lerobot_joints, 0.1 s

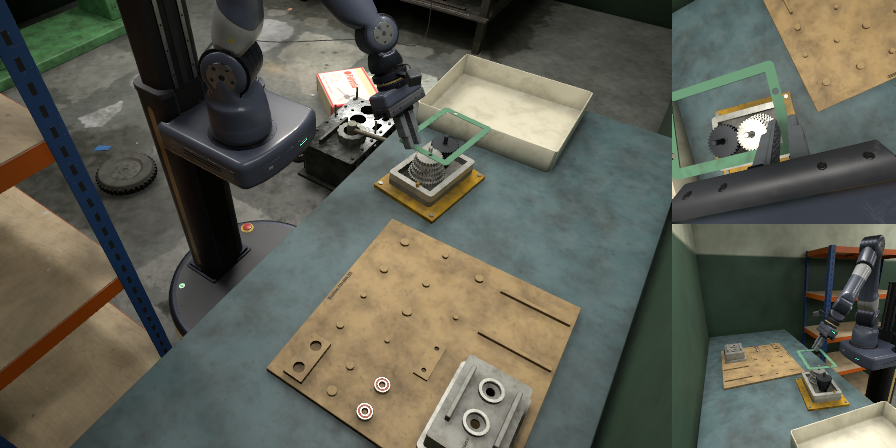R joints -23 19 116 -41 24 67, 455 106 180, 50 -8 -86, -15 -99 0, 13. Torso joints 520. Base. Camera 800 -662 811, -39 56 -73, 82 58 0
{"j1.pos": -23.4, "j2.pos": 18.9, "j3.pos": 115.7, "j4.pos": -41.1, "j5.pos": 24.2, "j6.pos": 66.5, "grip.pos": 12, "t1.pos": 520.5, "forward.pos": 0.0, "left.pos": 0.0, "turn_left.pos": 0.0}

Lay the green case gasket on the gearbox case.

{"j1.pos": -28.5, "j2.pos": 21.0, "j3.pos": 118.6, "j4.pos": -49.5, "j5.pos": 23.7, "j6.pos": 80.4, "grip.pos": 0, "t1.pos": 520.4, "forward.pos": 0.0, "left.pos": -0.1, "turn_left.pos": 0.0}
